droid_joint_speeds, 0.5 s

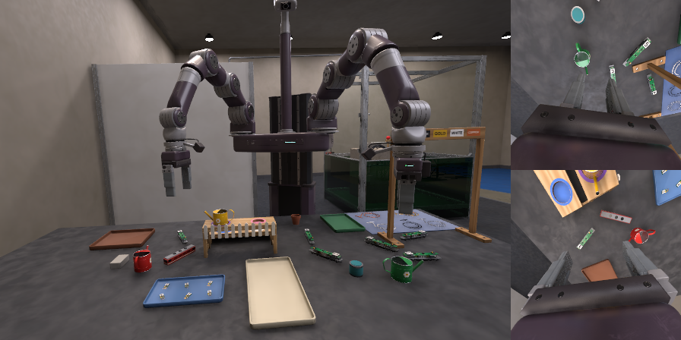R joints 2 49 10 87 1 34 76, 514 -202 197, -1 1 -100, 98 20 -1, 94. L joints 33 54 9 86 0 32 54, 444 436 171, -1 0 -100, -100 6 1, 40. Torso joints 850. Base. Camera 1123 322 352, -91 -38 -13, -38 92 -3

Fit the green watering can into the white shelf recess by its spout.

[0.00, 0.00, 0.00, 0.00, 0.00, 0.00, 0.00, 0.00, 0.06, 0.61, -0.12, -0.65, 0.01, 0.15, 0.69, 0.70, 0.000, 0.000, 0.000, 0.000]
